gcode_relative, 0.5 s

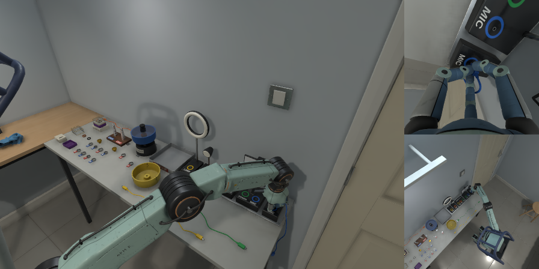R 642 -320 67, 29 1 -96, 96 0 29, 2, tips 0 -4 142, 12 2 145, -12 2 145. Base. Camera -35 -437 818, 68 48 -54, 57 -82 -1

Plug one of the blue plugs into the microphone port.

G91 G1 X0.1 Y0.0 Z-5.7 A0.0 B0.0 C0.0 S0.0
